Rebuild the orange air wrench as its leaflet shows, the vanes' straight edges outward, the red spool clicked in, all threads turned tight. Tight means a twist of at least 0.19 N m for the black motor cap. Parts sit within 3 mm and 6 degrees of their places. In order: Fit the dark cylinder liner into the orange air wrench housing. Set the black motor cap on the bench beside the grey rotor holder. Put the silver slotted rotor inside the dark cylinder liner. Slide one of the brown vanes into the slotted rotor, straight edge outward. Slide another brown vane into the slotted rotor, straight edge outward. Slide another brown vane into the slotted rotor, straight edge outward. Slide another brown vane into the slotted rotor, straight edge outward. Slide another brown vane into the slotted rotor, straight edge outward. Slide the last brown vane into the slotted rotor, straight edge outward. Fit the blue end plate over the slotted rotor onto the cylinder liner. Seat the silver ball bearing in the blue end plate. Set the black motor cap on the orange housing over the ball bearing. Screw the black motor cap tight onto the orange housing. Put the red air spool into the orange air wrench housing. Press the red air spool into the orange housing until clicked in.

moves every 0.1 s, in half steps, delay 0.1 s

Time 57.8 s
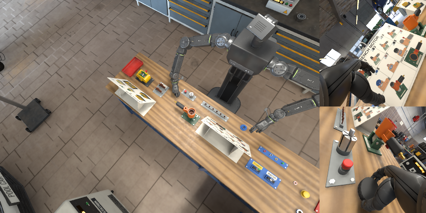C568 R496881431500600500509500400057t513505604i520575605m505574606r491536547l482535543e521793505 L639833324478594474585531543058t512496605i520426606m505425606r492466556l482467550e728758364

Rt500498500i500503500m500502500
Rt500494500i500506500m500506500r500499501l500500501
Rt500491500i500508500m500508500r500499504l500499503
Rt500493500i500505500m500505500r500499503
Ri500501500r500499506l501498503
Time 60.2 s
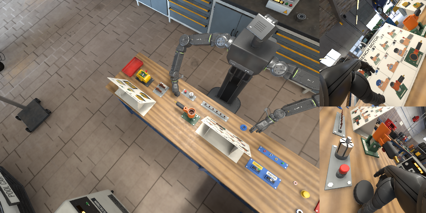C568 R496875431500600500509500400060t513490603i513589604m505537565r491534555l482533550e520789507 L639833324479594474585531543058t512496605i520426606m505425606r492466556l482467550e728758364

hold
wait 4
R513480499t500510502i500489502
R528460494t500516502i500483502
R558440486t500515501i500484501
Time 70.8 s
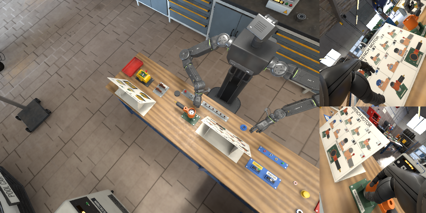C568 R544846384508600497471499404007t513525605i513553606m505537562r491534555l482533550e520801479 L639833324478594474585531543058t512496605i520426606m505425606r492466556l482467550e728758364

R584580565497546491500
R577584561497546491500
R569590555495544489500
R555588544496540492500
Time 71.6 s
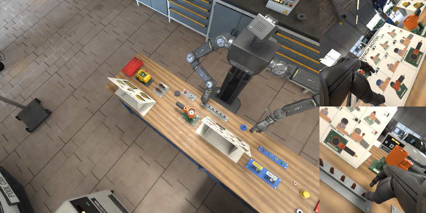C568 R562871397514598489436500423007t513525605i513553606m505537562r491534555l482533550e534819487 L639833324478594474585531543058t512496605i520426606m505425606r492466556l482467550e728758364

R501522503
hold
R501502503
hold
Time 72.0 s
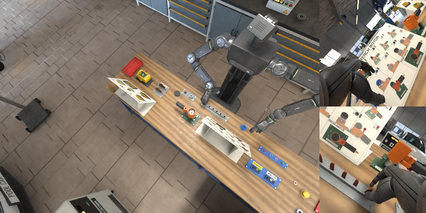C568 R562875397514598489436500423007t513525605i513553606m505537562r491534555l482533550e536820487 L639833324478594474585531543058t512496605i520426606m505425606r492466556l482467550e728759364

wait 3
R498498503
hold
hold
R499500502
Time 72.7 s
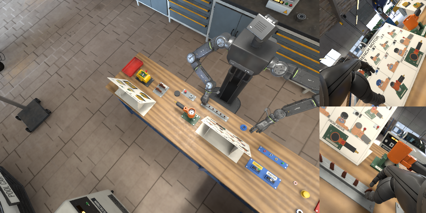C568 R562875397514598489436500423007t513525605i513553606m505537562r491534555l482533550e536820487 L639833324478594474585531543058t512496605i520426606m505425606r492466556l482467550e728759364

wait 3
R499498504
R498500506501500503500t499504500i500497500
Rt500506500i501495500
R499500504t500506500i501494500
Rt500506500i501494500
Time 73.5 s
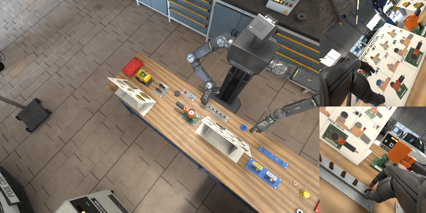C568 R562875398513599489436500423002t513529605i513550606m505537562r491534555l482533550e536820487 L639833324478594474585531543058t512496605i520426606m505425606r492466556l482467550e728759364

Rt500506500i500494500
Ri500495499
Rt501506498i501494498r500500499l500500499
Rt501509496i502492496m500500497r500500497l501500498
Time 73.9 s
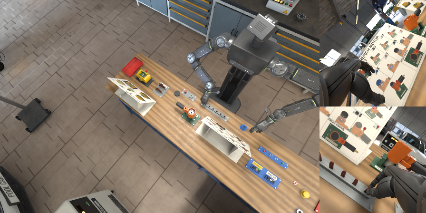C568 R562875398513599489436500423000t513533606i514545606m505537562r491534555l482533550e536820487 L639833324478594474585531543058t512496605i520426606m505425606r492466556l482467550e728759364

R501498503
R501490503t500510497i501491497l501500498
R501480503m500500497r500500498l500500498
R499472502500502500500r500500498
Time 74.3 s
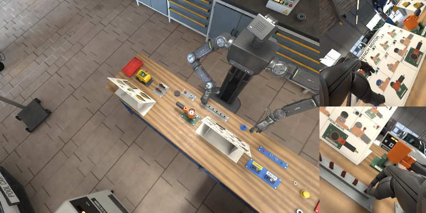C568 R562875398513599489436500423000t512534605i514545606m505537559r492534553l482533548e535820487 L639833324478594474585531543058t512496605i520426606m505425606r492466556l482467550e728759364

R497466501500506500500
R493458493498514499500t502509497m500500497r500500498l500501498
R487452487498522499500
R485456483499522502500
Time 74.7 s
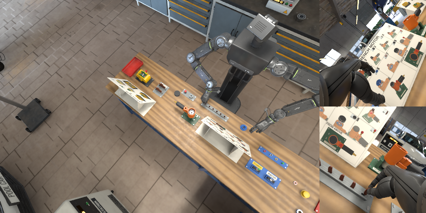C568 R562870397513599488433500425000t512534605i514545606m505537557r492534551l482533546e535820487 L639833324478594474585531543058t512496605i520426606m505425606r492466556l482467550e728759364

R489464481499520502500e495500468
R507468471497512498500m500501499r500501499l500501499e451454429
R500474478498512499500e405388391
R488478485500514500500e391344367
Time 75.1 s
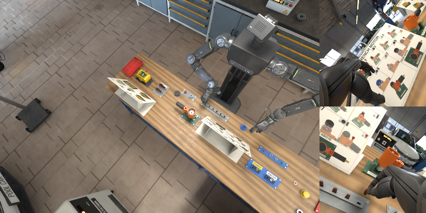C568 R561863393512598485425499434000t512534605i514545606m505537554r492534549l482534544e529815476 L639833324478594474585531543058t512496605i520426606m505425606r492466556l482467550e728758364

R472480496503518502500e412332369
R461470491503524502500r500501499e443328369
R453454476503534502500e472326366
R448438463501542503500e495330374
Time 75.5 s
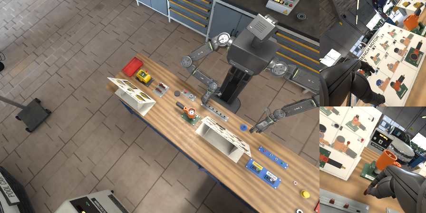C568 R557859390510598484419498442000t512534605i514545606m505538554r492535548l482535544e518788455 L638833324479594474585531543058t512496605i520426606m505425606r492466556l482467550e728758364

R445430456501548503500e512350395
R446428452501548503500e525376416
R447428453501548503500e529392435
R446428455502548501500e529406450
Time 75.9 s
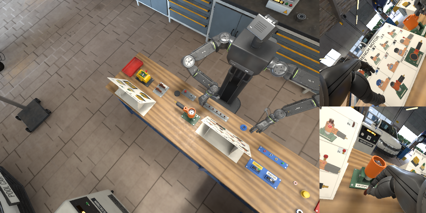C568 R549849383504598482407497464000t512534605i514545606m505538554r492535548l482535544e520766440 L639833324478594474585531543058t512496605i520426606m505425606r492466556l482467550e728758364

R447426457501548503500e532416456
R445426461501548503500e530424465
R445426463501548503500e533426469
R440430472501548503500e530434477
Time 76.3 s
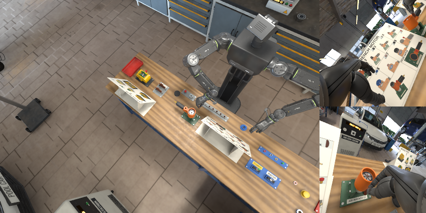C568 R539837375498598482401496491000t512534605i514545606m505538554r492535548l482535544e525752434 L639833324478594474585531543058t512496605i520426606m505425606r492466556l482467550e728758364

R436434481501548503500e528438483
R441464494501546503500e528458480
R455506506501542503500e529484471
R473538511501534503500e524512468
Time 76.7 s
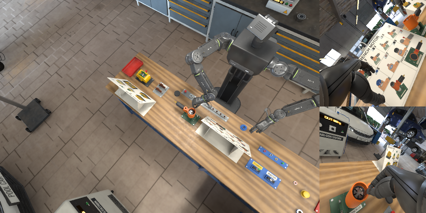C568 R530828372493598484401495515000t512534605i514545606m505538554r492535548l482535544e528745432 L639833324478594474585531543058t512496605i520426606m505425606r492466556l482467550e728758364

R486550510501526503500e520524470
R494540506e512526479
R499522504500508500500
R499508504
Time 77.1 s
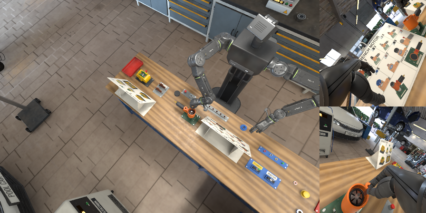C568 R526835373489598486405494531000t512534605i514545606m505538554r492535548l482535544e532748427 L639833324478594474585531543058t512496605i520426606m505425606r492466556l482467550e728758364

hold
hold
hold
R502510504500502500500
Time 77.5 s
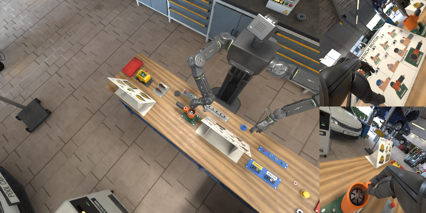C568 R526836373489598486405494532000t512534605i514545606m505538554r492535548l482535544e531748427 L639833324478594474585531543058t512496605i520426606m505425606r492466556l482467550e728758364

R502520504500504500500
R502528504
R501530503
R499530504
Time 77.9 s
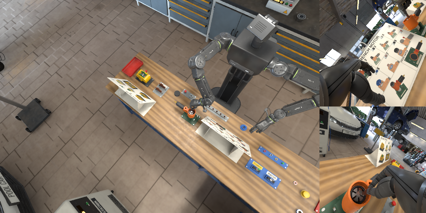C568 R527840373489598486406494534000t512534605i514545606m505538554r492535548l482535544e532751426 L639833324478594474585531543058t512496605i520426606m505425606r492466556l482467550e728758364

R499528504
R499518504497500501500
hold
R501502503
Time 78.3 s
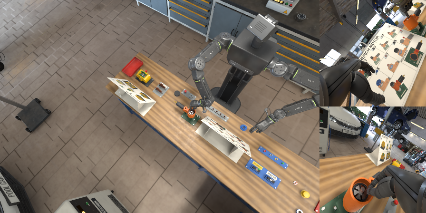C568 R527844373489598485406494534000t512534605i514545606m505538554r492535548l482535544e532754425 L639833324478594474585531543058t512496605i520426606m505425606r492466556l482467550e728758364

hold
hold
R501508503
R501516503t502507498i501493498
R499522504t500502499i500498499
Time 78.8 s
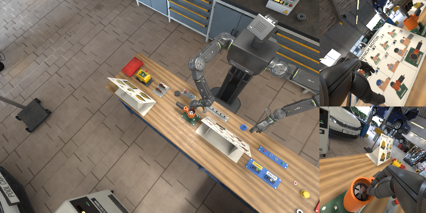C568 R527845373489598485406494534000t512534605i514545606m505538554r492535548l482535544e532755425 L639833324478594474585531543058t512496605i520426606m505425606r492466556l482467550e728758364

R498520503t500499500i500501500
Rt500499500i500501500
Rt500498500i500502500
Rt500498500i500502500
